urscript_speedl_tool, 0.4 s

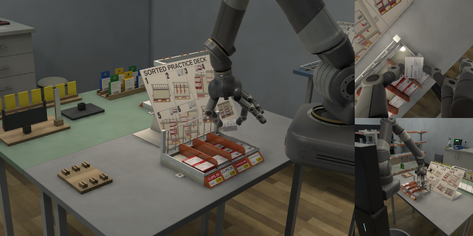R 199 565 1392, 20 97 16, 98 -19 -6, 45, tips 0 -35 176, 30 113 166, 0 33 178, -30 113 166. Base. Camera 680, 1 37 93, 100 -3 0

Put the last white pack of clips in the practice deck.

speedl(in_tool([-0.221, -0.136, -0.064, -0.33, -0.27, 1.26]), a=5)
rq_move(204)
set_thumb([0.000, 0.000, 0.000])
set_index([0.000, 0.000, 0.000])
set_middle([0.000, 0.000, 0.000])
set_ring([0.000, 0.000, 0.000])
set_base([0.000, 0.000, 0.000])
